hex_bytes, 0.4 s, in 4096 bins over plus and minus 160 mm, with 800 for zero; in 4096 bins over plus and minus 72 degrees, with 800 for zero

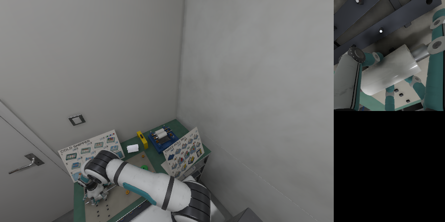R -489 1000 285, 1 100 -6, 55 -5 -83, 48, tips 0 -32 146, 103 -34 138, 18 27 146, -18 27 146, -103 -33 138. Base. Camera 1033, 0 60 80, 100 0 0

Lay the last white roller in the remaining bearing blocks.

7FE805750800800800C948008008007AF81F82D8008008007F17F57FC86E82083C800800800
